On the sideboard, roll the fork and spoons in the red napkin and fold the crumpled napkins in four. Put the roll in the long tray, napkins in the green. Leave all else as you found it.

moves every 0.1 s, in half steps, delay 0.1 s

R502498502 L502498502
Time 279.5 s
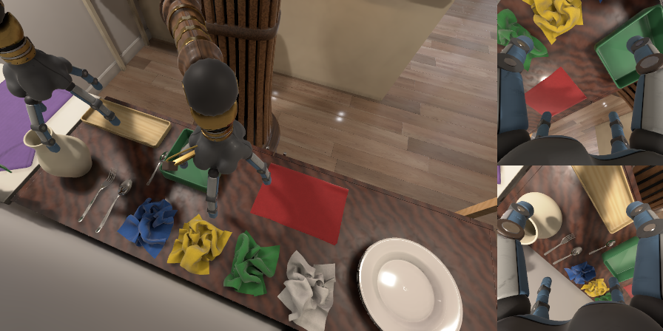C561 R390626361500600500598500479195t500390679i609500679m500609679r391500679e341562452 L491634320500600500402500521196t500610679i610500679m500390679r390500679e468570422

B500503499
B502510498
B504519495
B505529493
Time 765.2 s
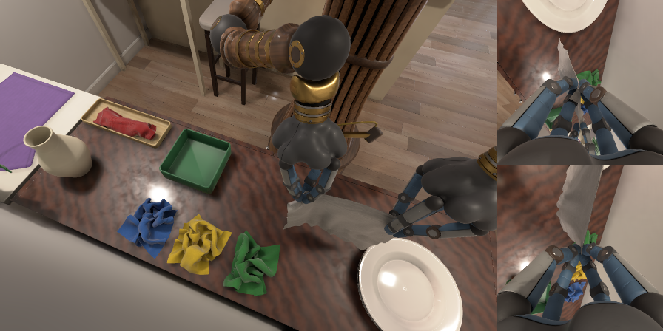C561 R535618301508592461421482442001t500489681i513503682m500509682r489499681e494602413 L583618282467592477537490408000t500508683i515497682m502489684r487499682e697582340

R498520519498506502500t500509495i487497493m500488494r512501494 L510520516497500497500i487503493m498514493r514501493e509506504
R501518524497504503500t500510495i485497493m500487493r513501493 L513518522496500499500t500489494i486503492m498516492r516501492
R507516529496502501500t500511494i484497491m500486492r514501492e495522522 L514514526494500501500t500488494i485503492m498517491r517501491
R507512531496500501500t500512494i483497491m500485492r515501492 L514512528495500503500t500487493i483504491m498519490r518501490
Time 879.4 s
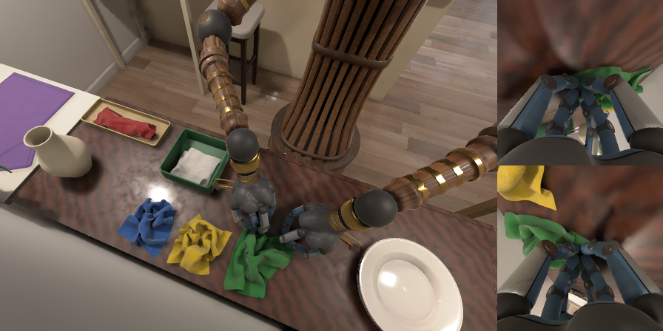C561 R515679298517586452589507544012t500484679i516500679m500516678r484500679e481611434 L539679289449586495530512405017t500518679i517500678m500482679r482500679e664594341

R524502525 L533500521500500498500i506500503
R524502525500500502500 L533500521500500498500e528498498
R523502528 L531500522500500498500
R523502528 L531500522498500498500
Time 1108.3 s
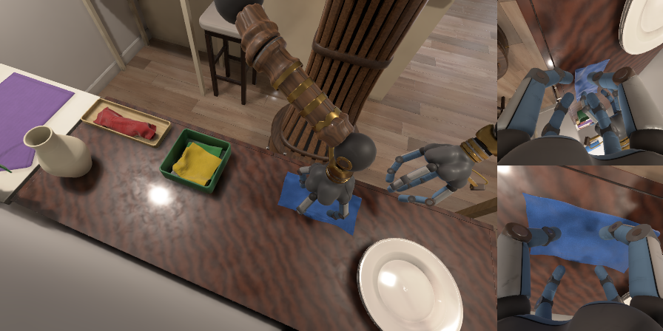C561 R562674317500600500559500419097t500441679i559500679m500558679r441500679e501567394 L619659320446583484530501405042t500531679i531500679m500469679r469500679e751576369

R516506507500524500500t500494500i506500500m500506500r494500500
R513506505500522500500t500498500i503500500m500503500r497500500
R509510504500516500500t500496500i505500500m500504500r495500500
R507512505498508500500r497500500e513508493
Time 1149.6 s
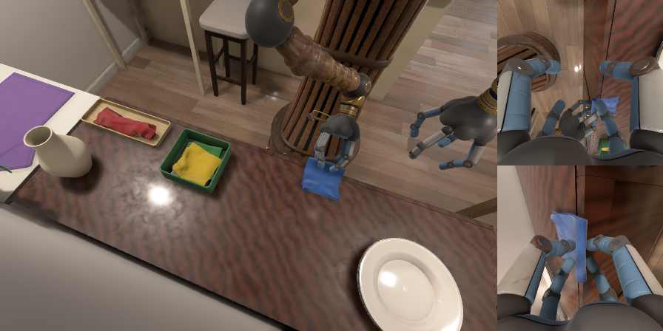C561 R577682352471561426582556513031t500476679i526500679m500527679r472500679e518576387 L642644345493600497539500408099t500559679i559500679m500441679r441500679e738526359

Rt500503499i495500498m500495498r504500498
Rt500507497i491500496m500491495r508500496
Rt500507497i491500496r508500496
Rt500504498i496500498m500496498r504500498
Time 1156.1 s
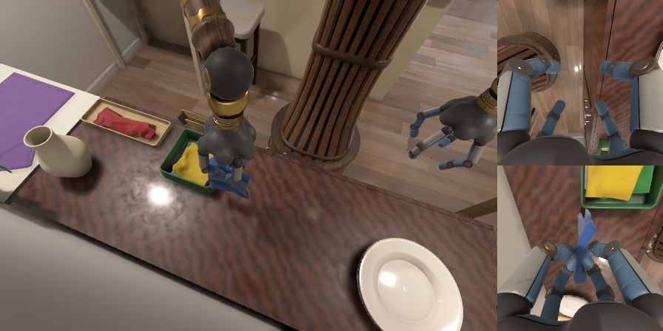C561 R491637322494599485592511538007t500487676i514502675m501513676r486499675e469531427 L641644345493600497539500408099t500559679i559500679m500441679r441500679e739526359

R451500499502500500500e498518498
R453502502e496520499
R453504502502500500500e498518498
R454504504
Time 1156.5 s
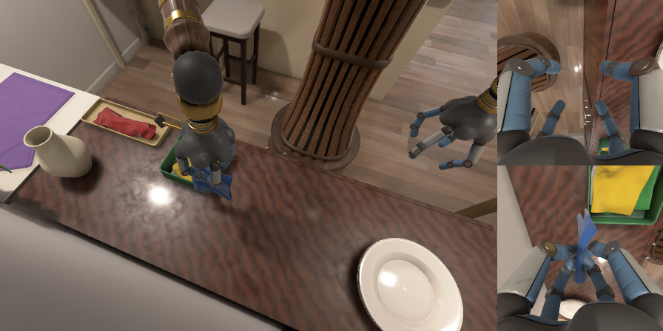C561 R480637321495599487592510539007t500487676i514502675m501513676r486499675e467533428 L641644345493600497539500408099t500559679i559500679m500441679r441500679e739526359

R454504504
R452504505502500500500
R454506504
R454506504502500500500e503516493
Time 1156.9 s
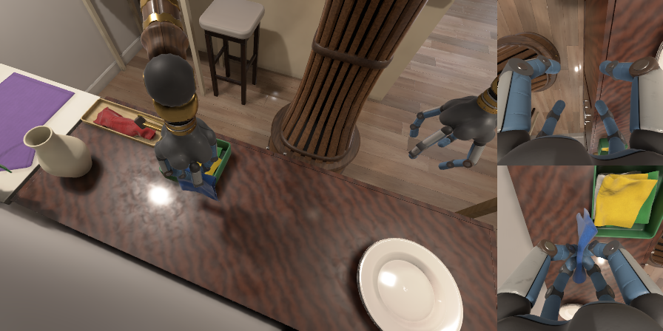C561 R469638321496599489592508539007t500487676i514502675m501513676r486499675e466537429 L641644345493600497539500408099t500559679i559500679m500441679r441500679e739526359

R454506506
R461508507
R469512509
R477514509
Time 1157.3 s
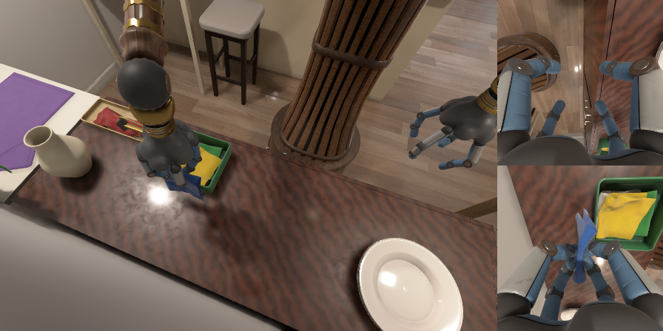C561 R459640322496599490592507539007t500487676i514502675m501513676r486499675e465540430 L641644345493600497539500408099t500559679i559500679m500441679r441500679e739526359

R479516509
R482516510
R486516509
R488512509
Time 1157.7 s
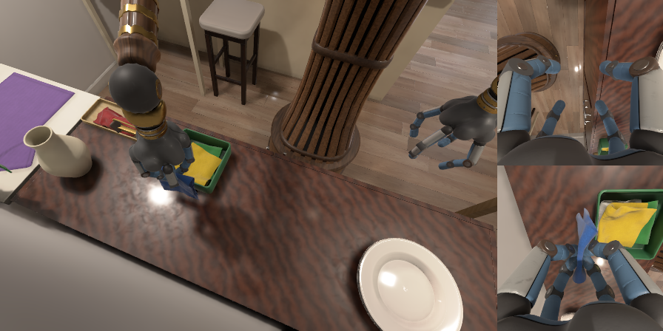C561 R454644324496599490592507539007t500487676i514502675m501513676r486499675e464543431 L641644345493600497539500408099t500559679i559500679m500441679r441500679e739526359

R490508508e504508489
R493506506
R498502502500500500500
hold
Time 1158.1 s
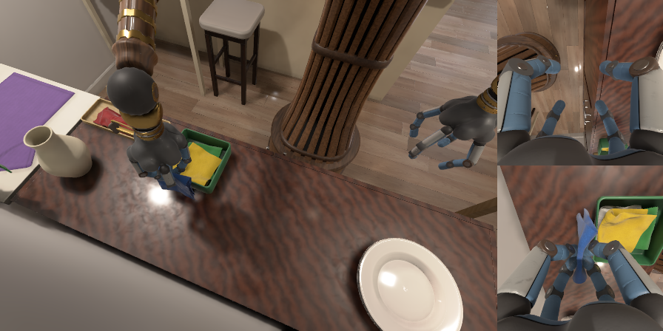C561 R452647325496599490592507539007t500487676i514502675m501513676r486499675e464544432 L641644345493600497539500408099t500559679i559500679m500441679r441500679e739526359

R500498502
hold
hold
hold
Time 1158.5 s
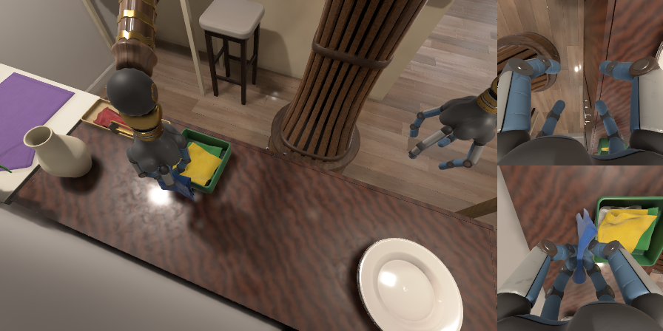C561 R452647325496599490592507539007t500487676i514502675m501513676r486499675e464545432 L641644345493600497539500408099t500559679i559500679m500441679r441500679e739526359

hold
hold
R503498503
R505498503
R502498502
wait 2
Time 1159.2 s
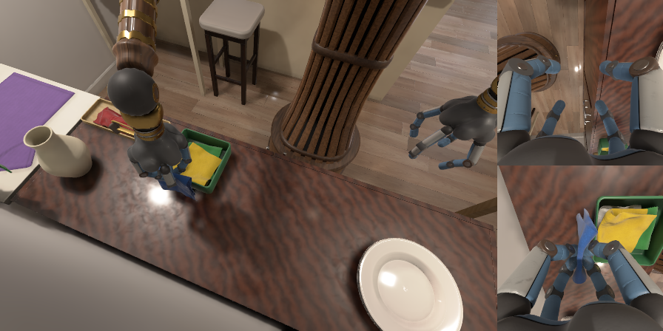C561 R452647325496599490592507539007t500487676i514502675m501513676r486499675e464545432 L641644345493600497539500408099t500559679i559500679m500441679r441500679e739526359

hold
hold
hold
hold
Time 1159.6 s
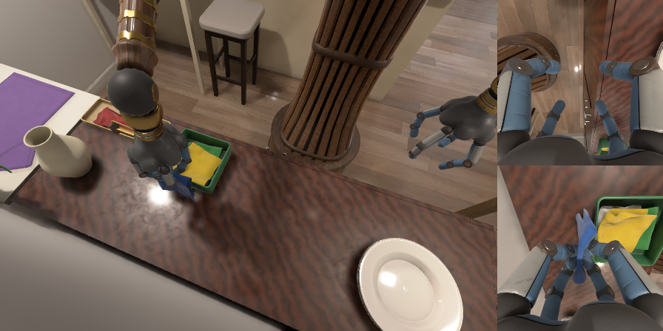C561 R452647325496599490592507539007t500487676i514502675m501513676r486499675e464545432 L641644345493600497539500408099t500559679i559500679m500441679r441500679e739526359

hold
R503498505
R504500509
R505504515
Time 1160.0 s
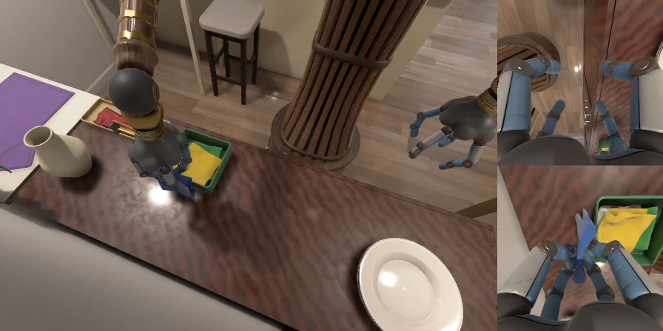C561 R452647325496599490592507539007t500487676i514502675m501513676r486499675e463545432 L641644345493600497539500408099t500559679i559500679m500441679r441500679e739526359

R509506521
R510508526
R511510530
R513510532e492500512
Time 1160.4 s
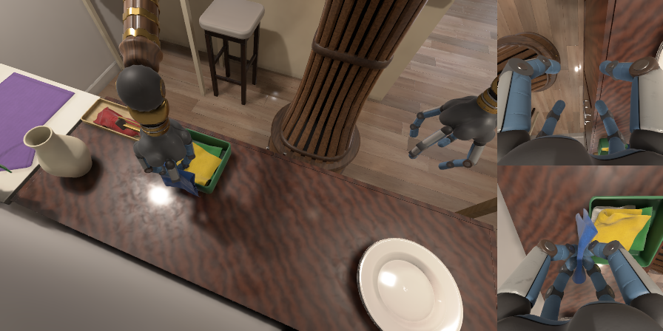C561 R454649329496599490592507539007t500487676i514502675m501513676r486499675e461544435 L641644345493600497539500408099t500559679i559500679m500441679r441500679e739526359

R513510532e494496510
R511510530e494500510
R513512530e494504510
R513512532
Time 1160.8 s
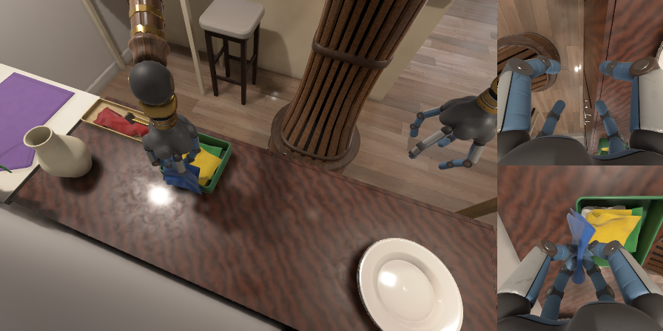C561 R457652336496599490592508539007t500487676i514502675m501513676r486499675e459542440 L641644346493600497539500408099t500559679i559500679m500441679r441500679e739526359

R511510532
R511510530502500500500
R511512530
R515514529
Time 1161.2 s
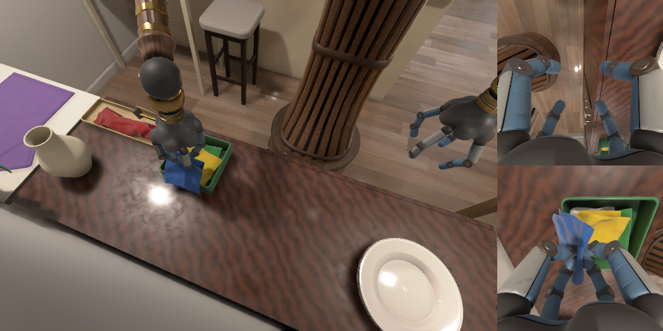C561 R459655343496600491592507539007t500487676i514502675m501513676r486499675e457542445 L641644346493600497539500408099t500559679i559500679m500441679r441500679e739526359

R512514528e496498511
R510512528
R512512528
R512514526503500497500
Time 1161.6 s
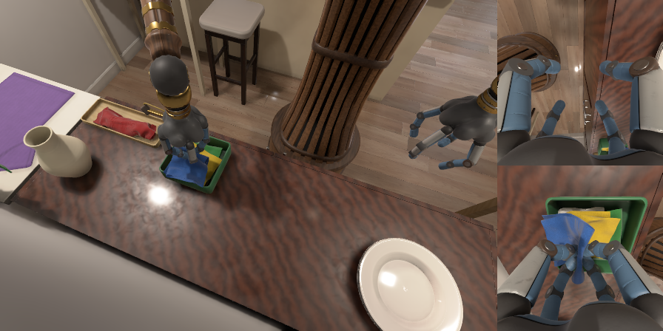C561 R462658349496600491592507539007t500487676i514502675m501513676r486499675e456541448 L641644345493600497539500408099t500559679i559500679m500441679r441500679e739526359

R509512523507500496500
R506512519507500496500
R508512519509500496500
R508514519509500496500
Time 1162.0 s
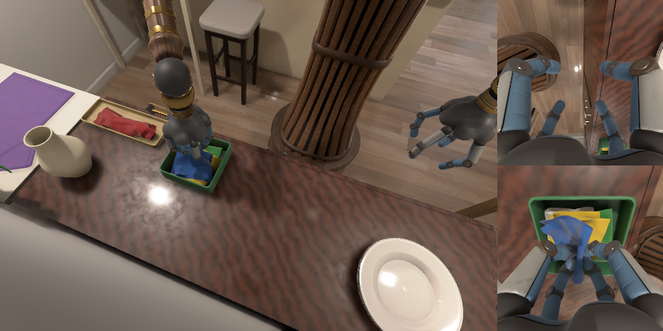C561 R464662354499600496592503539007t500487676i514502675m501513676r486499675e455543450 L641644345493600497539500408099t500559679i559500679m500441679r441500679e739526359

R508516517507500496500
R507514513508500498500e506512482
R504512509506500499500e506510482
R504512507506500499500e506512482
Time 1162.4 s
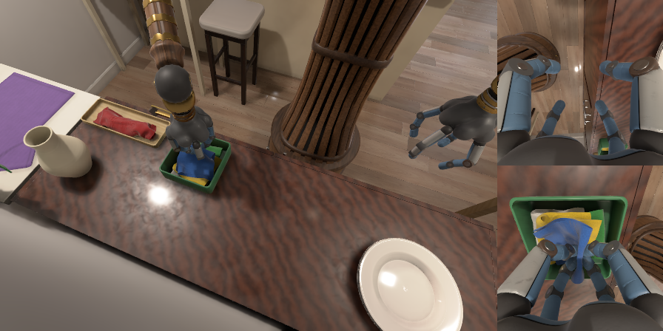C561 R465665357501600502592498539007t500487676i514502675m501513676r486499675e455545448 L641644346493600497539500408099t500559679i559500679m500441679r441500679e739526359

R504514507506500499500
R503512505504500499500
R501512506504500499500
R501508504
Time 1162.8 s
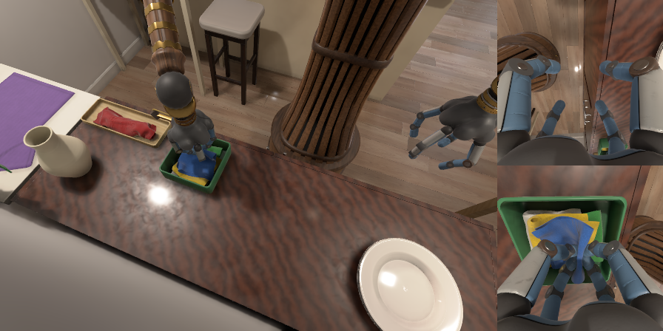C561 R465669358502600506592496539007t500487676i514502675m501513676r486499675e456547446 L641644345493600497539500408099t500559679i559500679m500441679r441500679e739526359

R503506503502500498500
R503504503
hold
hold
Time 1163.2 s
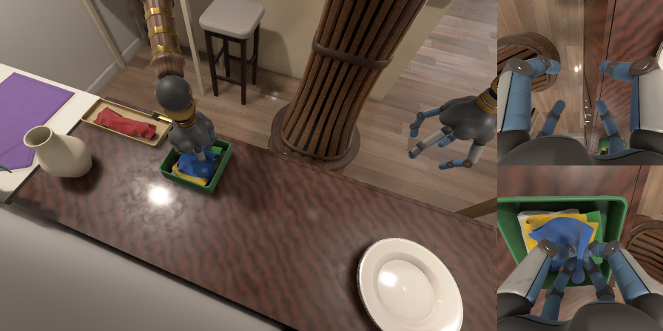C561 R466670359503600507592494539007t500487676i514502675m501513676r486499675e456549446 L641644345493600497539500408099t500559679i559500679m500441679r441500679e739526359

hold
R500498502502500500500
R501496504
R504494507502500500500
R505492511504500499500
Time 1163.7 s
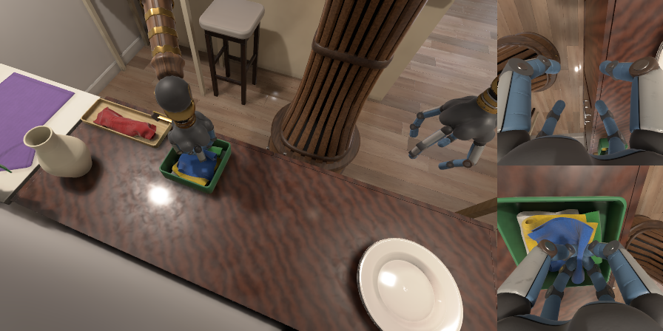C561 R466670359504600508592493539007t500487676i514502675m501513676r486499675e456549445 L641644345493600497539500408099t500559679i559500679m500441679r441500679e739526359

R505492511504500499500
R504494509504500499500
R504496507
hold
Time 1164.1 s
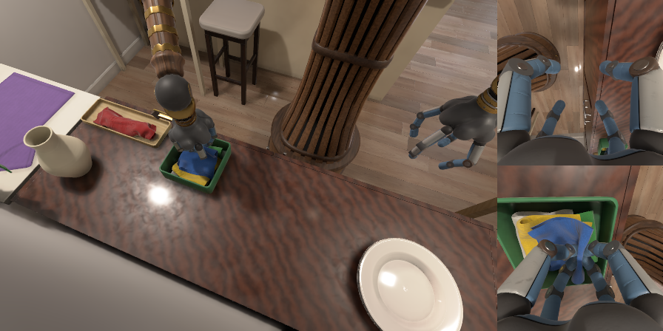C561 R466669361504599511592492539007t500487676i514502675m501513676r486499675e456549445 L641644346493600497539500408099t500559679i559500679m500441679r441500679e739526359

hold
R501498504505500497500
R503498503509500496500t500500499i498498499m499499499r501501500
R503498503511500495500t500494501i505498501m499505501r495501502e513510468
R503500505513500495500t500490502i510499503m499510503r491501503
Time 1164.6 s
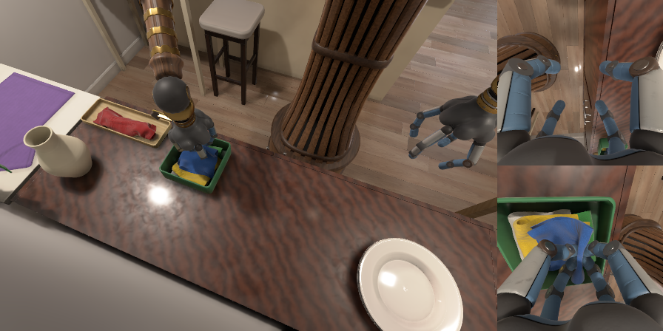C561 R467669362506599515592489539007t500486676i514501676m501513676r486499675e457550444 L641644346493600497539500408099t500559679i559500679m500441679r441500679e739526359

R501498506513500495500t500491503m500510504r490500504
R503498505511500495500m500507502r494500502
R504498507513500495500m500503501
R504496509517500494500
